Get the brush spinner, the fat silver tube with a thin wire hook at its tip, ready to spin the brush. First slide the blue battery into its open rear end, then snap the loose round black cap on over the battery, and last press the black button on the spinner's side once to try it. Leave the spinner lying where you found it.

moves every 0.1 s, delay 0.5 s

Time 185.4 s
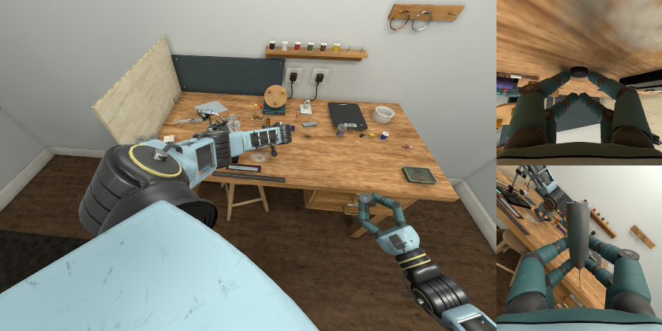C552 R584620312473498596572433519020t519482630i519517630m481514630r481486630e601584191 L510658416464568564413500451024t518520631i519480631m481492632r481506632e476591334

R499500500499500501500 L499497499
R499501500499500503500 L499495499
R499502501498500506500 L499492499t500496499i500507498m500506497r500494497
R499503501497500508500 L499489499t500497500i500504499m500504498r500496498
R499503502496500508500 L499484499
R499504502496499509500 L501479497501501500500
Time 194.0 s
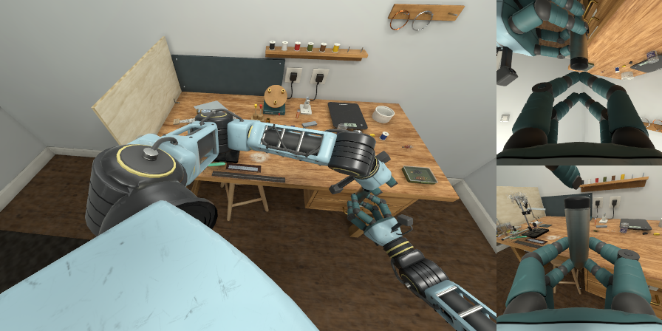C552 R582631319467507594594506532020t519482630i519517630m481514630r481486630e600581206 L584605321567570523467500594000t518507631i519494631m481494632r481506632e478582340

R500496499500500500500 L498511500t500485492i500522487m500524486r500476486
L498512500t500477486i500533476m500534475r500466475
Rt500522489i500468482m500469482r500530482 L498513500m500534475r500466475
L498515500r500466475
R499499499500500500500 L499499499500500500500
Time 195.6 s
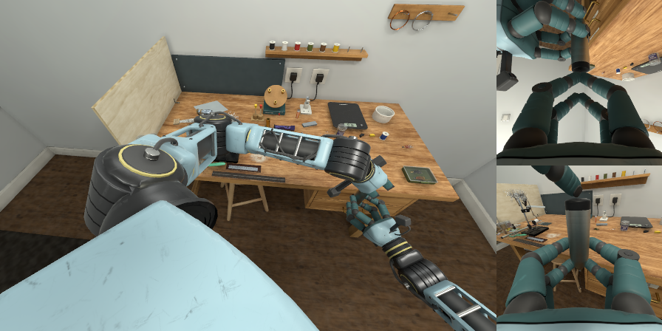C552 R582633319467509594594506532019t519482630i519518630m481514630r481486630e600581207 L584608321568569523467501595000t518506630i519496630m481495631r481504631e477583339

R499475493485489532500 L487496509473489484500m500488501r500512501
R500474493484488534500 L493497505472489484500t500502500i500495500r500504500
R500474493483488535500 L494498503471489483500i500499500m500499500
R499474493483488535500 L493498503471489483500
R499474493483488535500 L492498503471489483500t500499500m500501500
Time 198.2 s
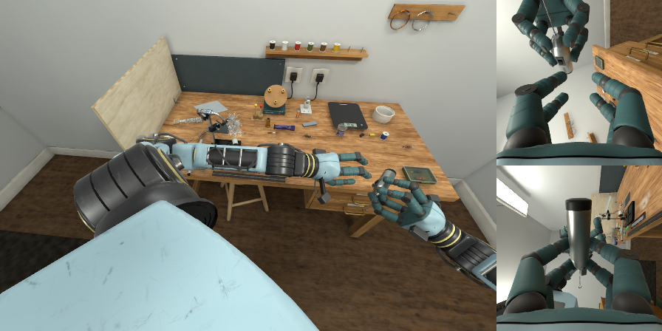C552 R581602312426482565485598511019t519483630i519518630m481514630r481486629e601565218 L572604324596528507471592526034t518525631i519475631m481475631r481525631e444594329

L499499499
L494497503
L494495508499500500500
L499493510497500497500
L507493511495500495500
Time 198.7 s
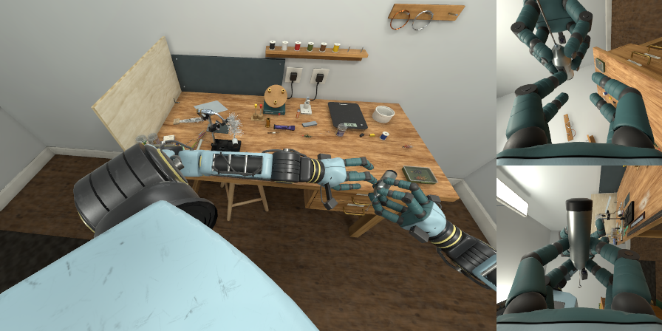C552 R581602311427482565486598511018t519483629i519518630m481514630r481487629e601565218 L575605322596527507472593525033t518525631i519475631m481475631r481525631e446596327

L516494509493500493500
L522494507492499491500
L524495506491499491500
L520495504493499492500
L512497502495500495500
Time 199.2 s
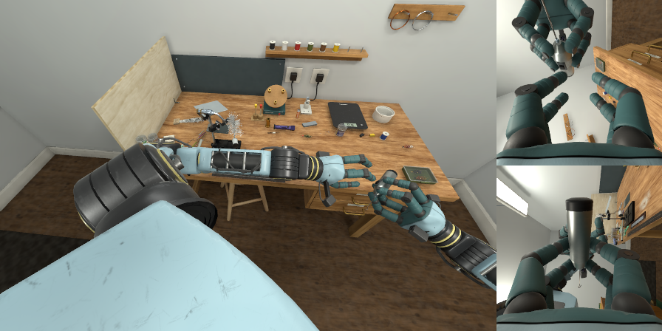C552 R581602312426482565485598511018t519483629i519517630m481514630r481487629e601565218 L574603324596526507473593524033t518525631i519475631m481475631r481525631e445595328

hold
hold
hold
L503500496500501500500t500499500i500501500m500501500r500499500
Ri501467481m501469482r501530482 L506501493
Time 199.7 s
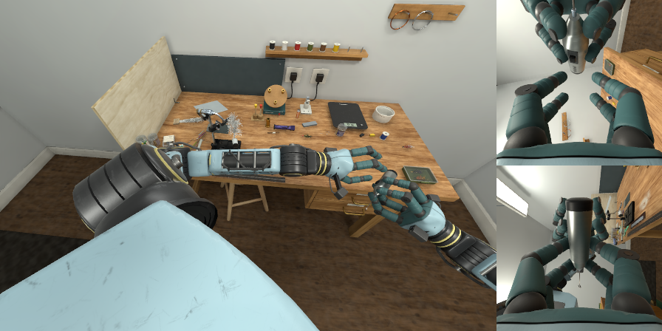C552 R581602312426482565485598511018t519483629i519517630m481514630r481487629e601565218 L583601328599515505485598512033t518525631i519475631m481475631r481525631e452599327

L508501491500502500500
L507501492
L506501492
L506501492
hold
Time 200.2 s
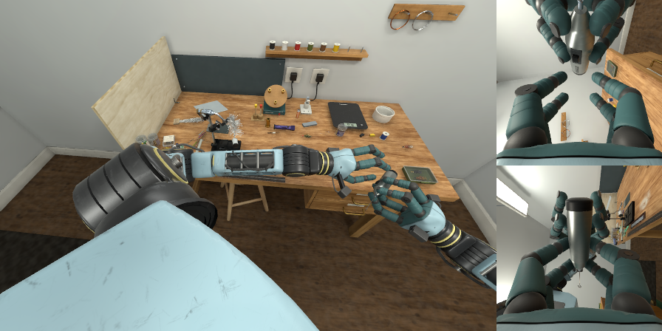C552 R581602311426482565485598511018t519483629i519517630m481514630r481487629e601565218 L584601328599514504486598511033t518525631i519476631m481475631r481525631e454600327

hold
hold
hold
Rt499519492i501467481m501469482r501530482 Lt500495500i500505500m500505500r500495500
R499499499i501467481m501469482r501530482
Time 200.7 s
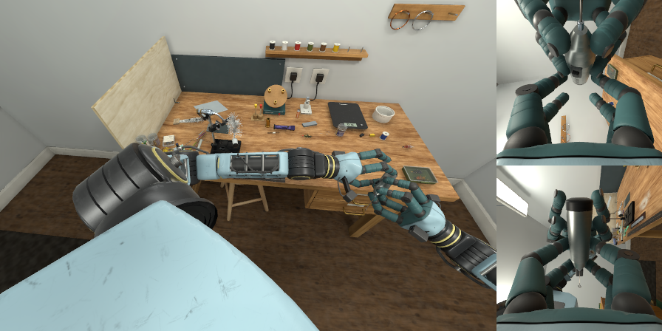C552 R581602311426482565485598511018t519483629i519517630m481514630r481487629e601565218 L587602324599514502486598511032t518524631i519476631m481476631r481524631e456601326

Ri501467481m501469482r501530482 Lt500495500i500505500m500505500r500495500
Ri501467481m501469481r501530482 Lt501499500i500506500m500505500r500495500
Ri501467481m501469481r501530482 Lt501495499i500508498m500507498r500493498
Ri501467481m501469482r501530482 Lt500486494i500521491m500520491r500481491
Ri501467481m501469482r501530482 Lt500477490i500532483m500529484r500471484
Ri501467481m501469481r501530481 Lt500477489i500533481m500526484r500473484
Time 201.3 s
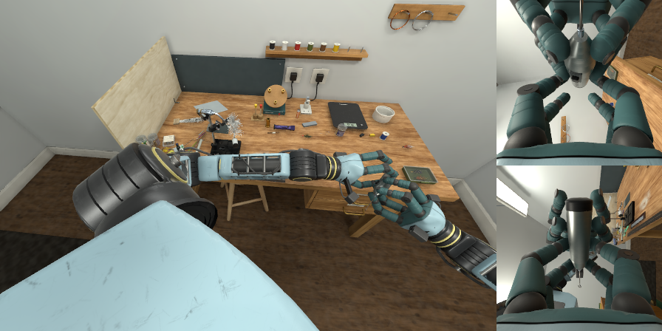C552 R581602312426482565485598511018t518483629i519517630m481514630r481487629e601565218 L587602324599514502486598511025t518521631i519479631m481480631r481520631e457601326

Ri501467481m501469481r501530481 Lt500477490i500534482m500519489r500481489
Ri501467481m501469481r501530481 Li500533482m500518490r500482490
Ri501467481m501469481r501530482
Lt500478491i500532483m500517490r500483490
Lt500479491r500483490
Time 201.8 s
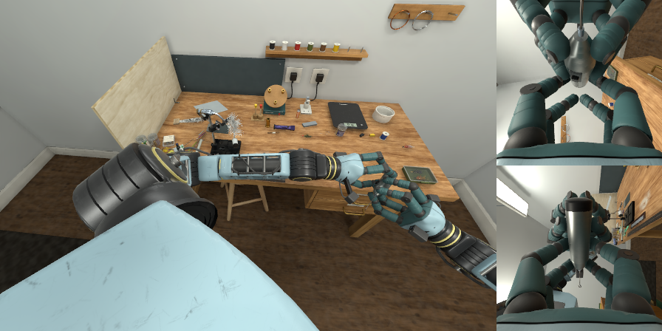C552 R581602312427482565485598511018t518483629i519517630m481514630r481487629e601565218 L587602324599514502486598511020t518518630i519482631m481495626r481506626e457601326

Ri501467481m501469481r501530482 Li500531484m500516491r500484491
Lt500480491i500530484m500515491
Rt500510497i501482493m501483493r501517493 Lt500480492i500530485m500515492r500485492
Rt501500500i500500499m500499500r500499500
Rt500498500i500502500m500502500r500498500
R499499499500500500500t500496500i500504500m500504500r500496500 Lt500481492i500529485
Rt500489500i500510500m500513500r500488500 Li500529486m500514492r500486492
Rt500488501i500512501m500515500r500485501
Rt500492501i500509501m500512501r500488501 Lt501481493i500528486
Rt500494501m500505501
Rt500495501i500505501
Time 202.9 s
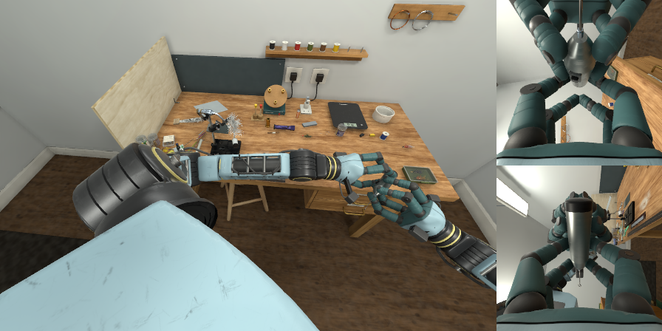C552 R581602312427482565485598511023t519481630i519520630m481517630r481484630e601565218 L587602324599514502486598511020t518518630i519482631m481495627r481505627e457601326

Rt500494501i500506501
Lt500482493m500513493r500487493
Rt501494501i500507501 Li500527487
R500499498 L496499501m500512493r500488493
R501499497t501494501i500507501 L491497507
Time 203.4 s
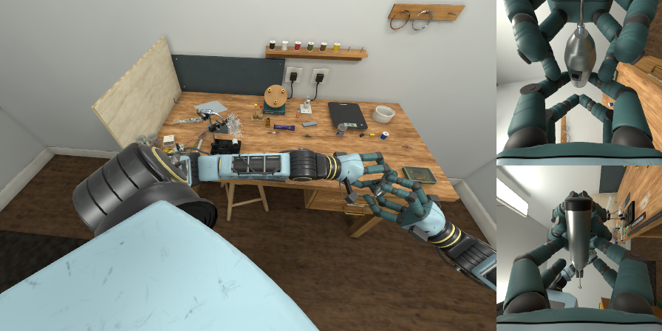C552 R581602311427482565485598511039t518472630i519527631m481530631r481470631e601565218 L588602324599514502486598511020t519518631i519482631m481495627r481506627e457601326

R503500496i500507500 L480495516500500501500i501527487
R502500495t500499500i500502500 L466492526501500502500i501527487
R502501494t500503499i500498499 L453490532501501504500
R502500494t499504499i500496499 L441489535501502506500
R503500494i500496500 L433488536501502508500
R503500494 L430488535501502509500
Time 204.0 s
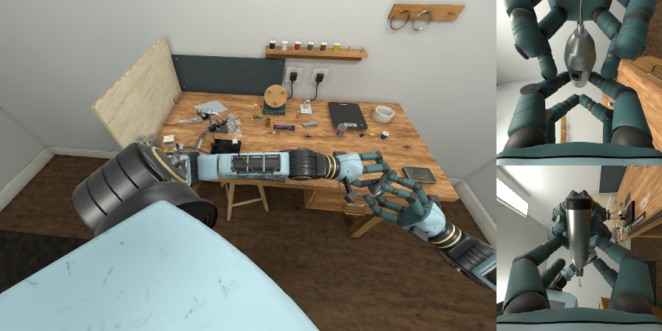C552 R581602311427482565485598511051t519466632i519533632m481530631r481470631e601565217 L586602326599514502486598511020t519519631i519482631m481495627r481506627e454599327

R503501493t500501500 L429488535501502510500
R503501493 L429488534501503510500e473388491
R504501493 L428487533501503511500i501526488r500488494e485395481
R504500494 L428487533501503511500i501526488e493408474
R503500494 L427488534501502511500i501526488e501422472
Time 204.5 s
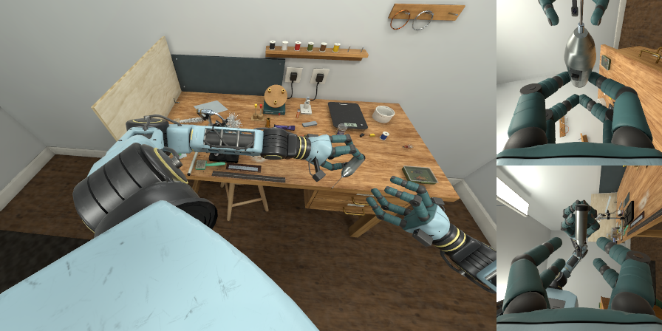C552 R583603309427482565485598511046t518469631i519531631m481530631r481470631e602565216 L564598340598522501478597512020t519518631i519482631m481495627r481506627e433570336

R503500494 L428488535501502510500i501526488m500512494e507436473
R503501494 L428488535501502510500t500483494i501526488
R503501494 L428488535501503510500i501526488
R503500493 L428488535501503511500i501526488
R503500493 L428488535502503511500i502526488
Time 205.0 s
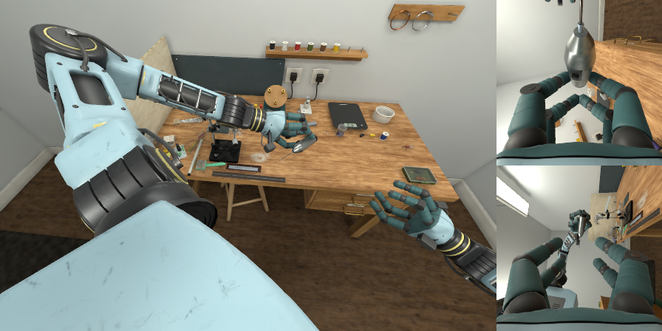C552 R584603307427482565485598511045t518470631i519530631m481530631r481470631e603565215 L535594355593536498465593514020t519518631i519482631m481495627r481506627e425528329

R503500493 L428488535502502511500i502526488m500511494r500489494
R503500494 L428489535502502510500i502525488
R503500494 L428491535503500510500i502525488
R503500493 L428495534505497509500t500484494i502525489
R503500493 L428500533508492508500i502525489
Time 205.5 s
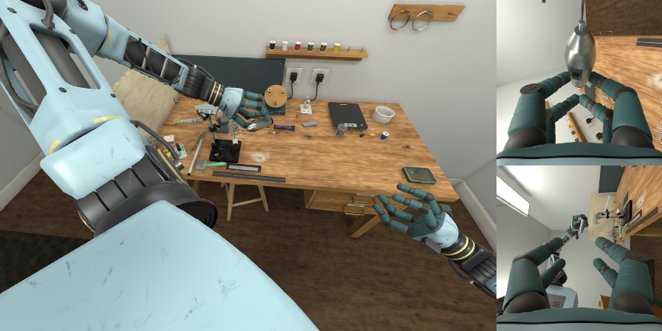C552 R586604305427482565485598511045t518470631i519530631m481530631r481470631e603565213 L505590370587549495453586517020t519519631i519482631m481495627r481506627e429512321

R502500493 L428505532512488507500i502525489m500510495e491508500
R502500493 L428510531515484506500i502525489
R502500493 L429515530519480505500i502525489
R503500492 L433521528521476504500i502525489
R503499491 L438524525523474503500i502525488m500510494
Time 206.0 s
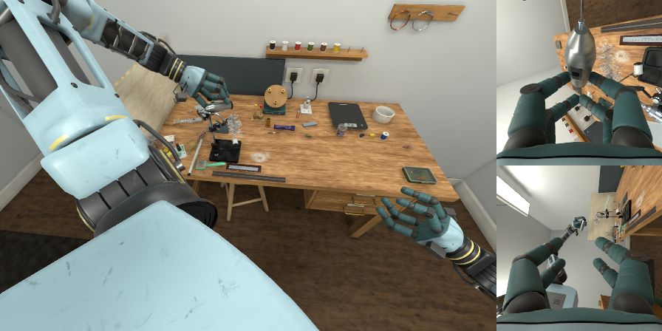C552 R587604303427482566485598510045t518470631i519530631m481530631r481470631e604565212 L475586385580560498441578521020t519519631i519482631m481495627r481506627e429512321

R503499490 L444530524524474503500i502525488
R503499490 L449537523524474504500i502525489
R502499490 L459549524522475507500i502525489
R502499490 L472561524518478512500i502525489
R502499490 L490570522512484516500i502525488m500511494
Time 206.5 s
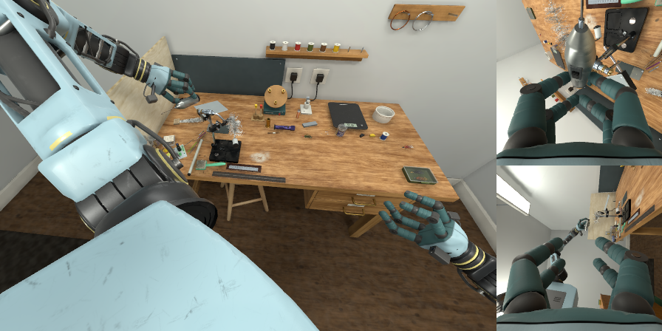C552 R588604301427482566485598511045t518470631i519530631m481530631r481470631e605565210 L446592399572561532431569522020t519519631i519482631m481494627r481506627e421517318

R502499489 L508574518506490520500i502525488
R502499489 L523574514500495521500i502525488
R502498489 L532572511496498522500i503525488
R501498489 L537568510494500521500i503525488e524538533
R501498489 L540564509494502520500i503525488
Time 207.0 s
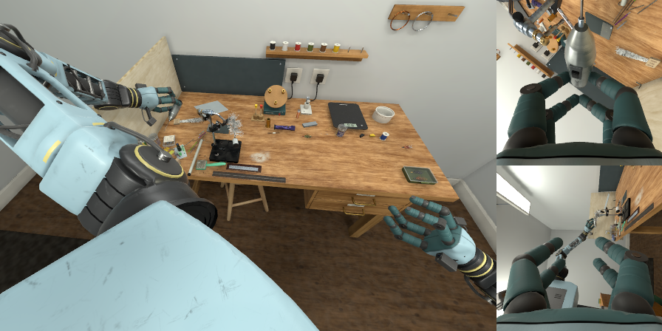C552 R590604297427482566486598511045t518470631i519530631m481530631r481470631e606564208 L428610411550549571419557517020t519519631i519482631m481494627r481506627e411534315

R500498489 L538553508494502516500i503525488
R500498489 L535537507496501511500t500483494i503525488
R500497488 L529522506i503525488
R500497488 L523513504i503525488
R500497488 L516509503i503525488
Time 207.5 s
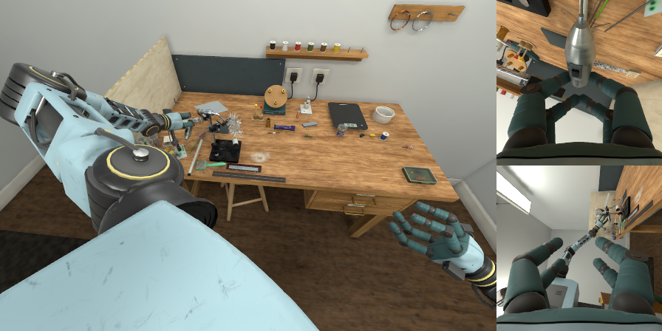C552 R590604293427482566485598510045t518470631i519530631m481530631r481470631e607563204 L437641417530560574406532512020t519519631i519482631m481494627r481506627e417552326

R500498489 L511508502t500484494i503525489
R500498489 L507507501i503525489m500510495r500490495
R501498489 L504506500i503525489
R500498491 Li503525489
R500498494 Li503525489
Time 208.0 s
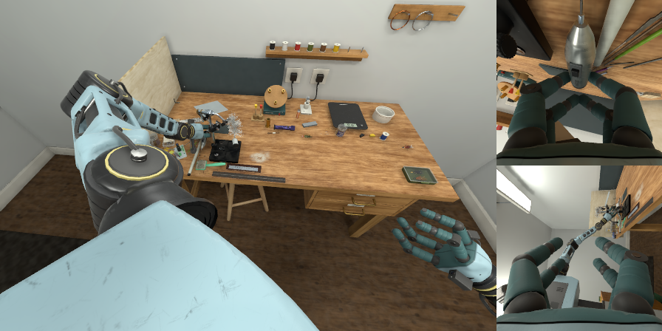C552 R590603289427482566485598510045t518470631i519530631m481530631r481470631e608561200 L449654420523567571403521512020t519519631i519482631m481494627r481506627e427558335

Li503525489
L500501499i503525489
Li503525489
Li503525489
Li503525489
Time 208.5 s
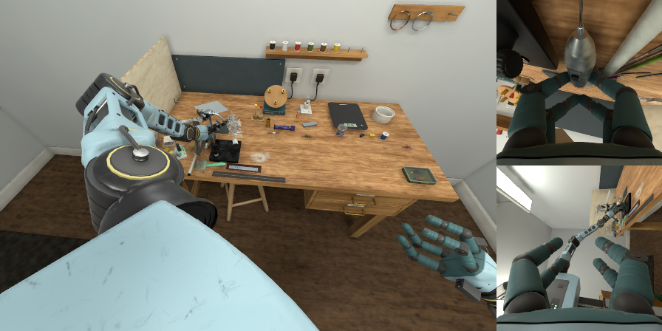C552 R591603285427482566485598511045t518470631i519530631m481530631r481470631e609560198 L452657421523567571403521512020t519519631i519482631m481494627r481506627e429560336

L500499499i503525489
Li504525488
Li504525488
Li504525489
Li504525489
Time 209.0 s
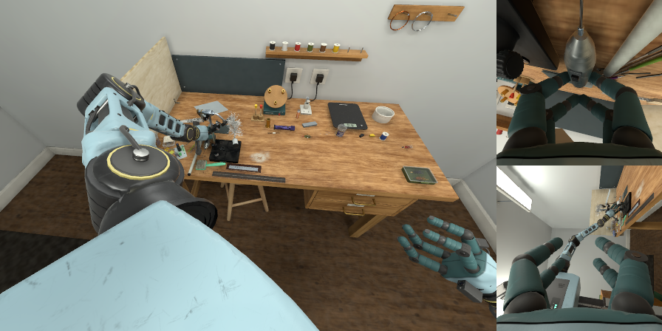C552 R591602285427482565485598511045t518470631i519530631m481530631r481470631e609560198 L452657421523567571403521512020t518519631i519482631m481494627r481506627e429560337

L500499499i504525488
Li504525488
Lm500509495r500491495
Lt500485494i500524489r500492495
Lt500493498i500512496m500503498r500497498
Lt500501500i500499500m500498500r500502500
Lt500502500i500498500m500496500r500504500
Lt500504500i500496500m500494501r500506501
Lt500506500i500494500m500488502r500512502
Lt500507500m500487503r500513503
Lt500506500i500498500m500488503r500512503
Lt500505500m500492502
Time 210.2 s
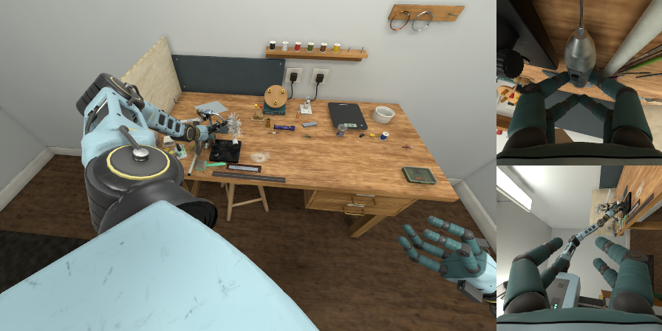C552 R591602285427482565485598511045t518470631i519530631m481530631r481470631e609560198 L452657421523567571403521512024t519520631i519480631m481492627r481508627e429559336

hold
Lm500497501r500503501
Lm500499501r500501501
Lt500501501
hold
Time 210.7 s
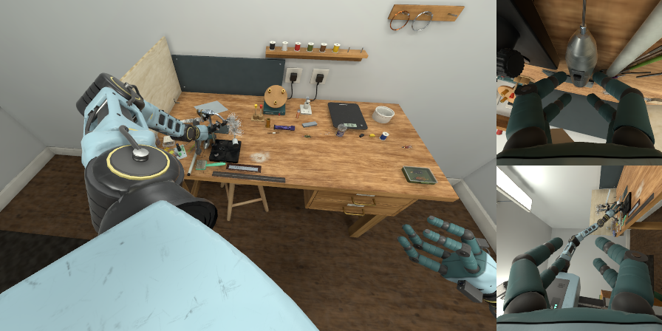C552 R591602285427482565485598511045t518470631i519530631m481530631r481470631e609560198 L452657421523567571403520512036t518527631i519475631m481478630r481522630e429559336

Lt501500501
hold
Lt501500500
L500499499502501499500
L499498499504502499500
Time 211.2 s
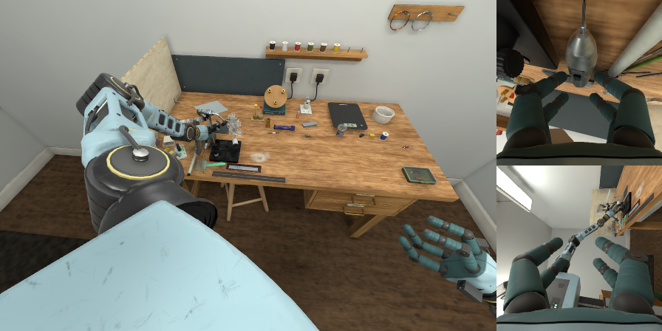C552 R591602285427482565485598511045t518470631i519530631m481530631r481470631e609560198 L452657421523567571403520512036t518528631i519475631m481476631r481524631e429559336

L498495498506504498500t499500500
L497492497507505498500
L493489494506506498500t500498500
L488486490505506498500
L483486487502507499500t500498500
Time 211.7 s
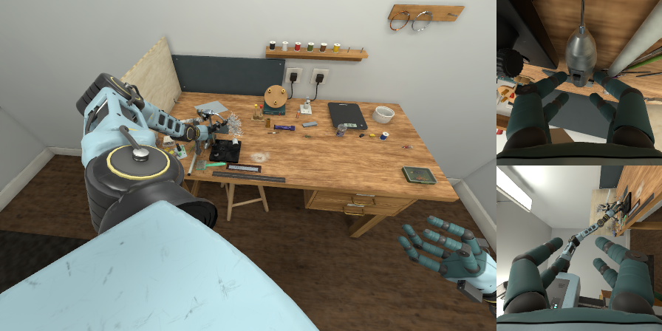C552 R591602285427482565485598511045t518470631i519530631m481530631r481470631e609560198 L452657421524566571403520513035t519527631i519475631m481476631r481524631e429560336

L481486484499508501500
L480483481495512506500
L479479480492516511500
L479475480490520515500
L479474481489521518500
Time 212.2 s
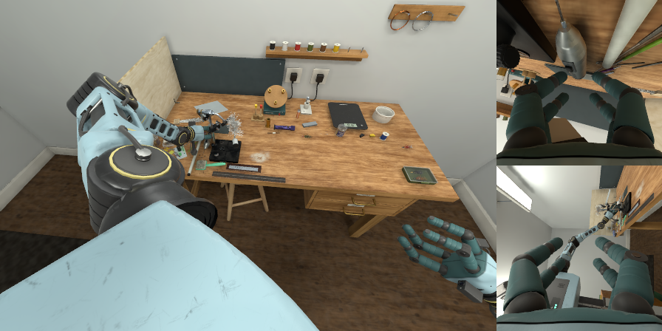C552 R591602285427482565485598511045t518470631i519530631m481530631r481470631e609560197 L448653419531560574405521522034t519525631i519475631m481476631r481524631e425557334

L481474481489522519500
L484475482488522518500
L487479484489519516500
L490484488491515512500
L494490492495509507500
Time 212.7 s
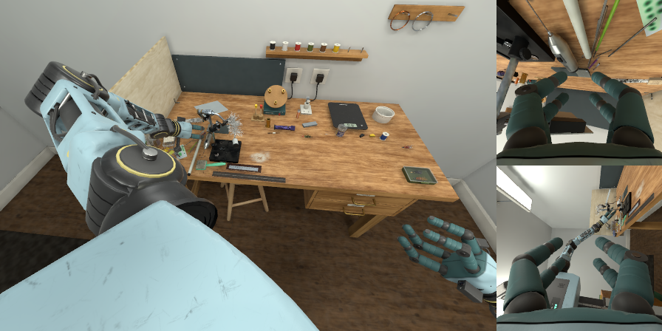C552 R591602285427482565485598511045t518470631i519530631m481530631r481470631e609560198 L440645411537572559410511542033t518525631i519475631m481476631r481524631e418547328

hold
hold
hold
hold
hold
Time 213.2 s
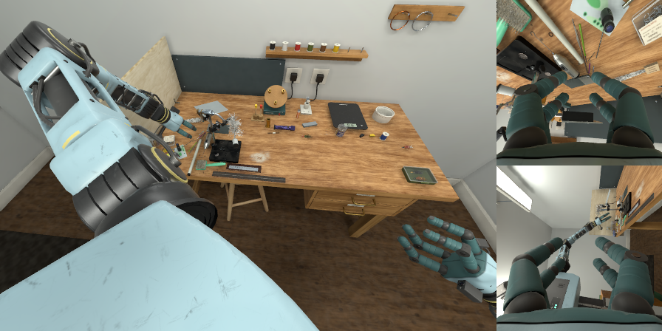C552 R591602285427482565485598511045t518470631i519530631m481530631r481470631e609560198 L435637405532586539422501562033t518525631i519475631m481476631r481524631e422536329

hold
hold
hold
hold
hold
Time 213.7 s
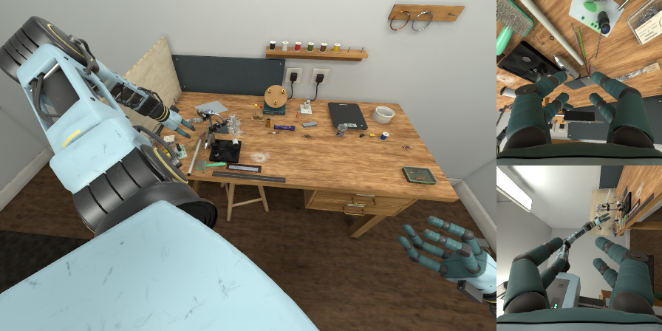C552 R591602285427482565485598511045t518470631i519530631m481530631r481470631e609560198 L435637404532586539422501563033t518525631i519475631m481476631r481524631e422535329

hold
hold
hold
hold
hold
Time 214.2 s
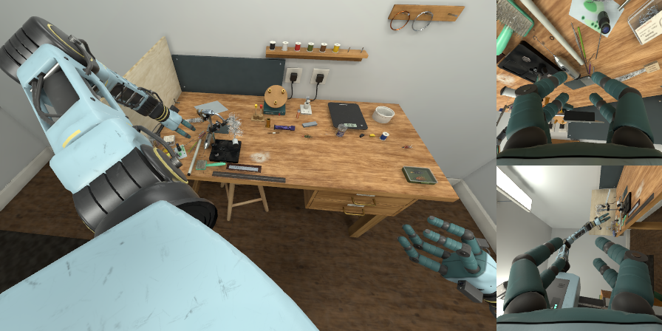C552 R591602285427482565485598511045t518470631i519530631m481530631r481470631e609560198 L435637404532586539422501563033t518525631i519475631m481476631r481524631e422535329

done
